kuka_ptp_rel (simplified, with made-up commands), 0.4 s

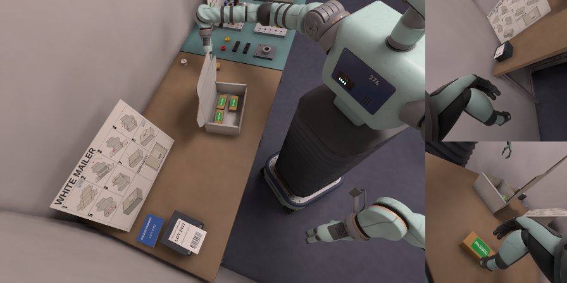R joints 2 66 17 60 138 -113 -56, 323 -600 63, 2 3 -100, 48 88 4, 51, tips 13 8 104, 17 71 105, 3 71 105. L joints 18 79 -15 134 76 -78 68, 408 294 162, 5 -1 -100, -98 17 -5, 37, tips 13 -14 104, 18 -64 105, 3 -64 105. Torso joints 306. Base. Camera 628 231 896, -11 -44 -89, -88 45 -12

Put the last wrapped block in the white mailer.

R: PTP_REL {A1 1.92, A2 -3.48, A3 -1.13, A4 -3.94, A5 -4.25, A6 1.57, A7 -4.70}
L: GRIP(37.8)
